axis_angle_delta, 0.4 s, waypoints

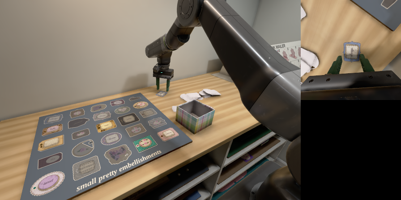R 750 -124 34, -1 0 -100, 82 58 0, 51. Base. Camera 84 320 403, 77 -41 -49, -48 -88 -1

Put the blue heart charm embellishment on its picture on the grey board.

position: -0.2 1.0 -2.2; rotation: -0.04 -0.02 -1.00 6.3
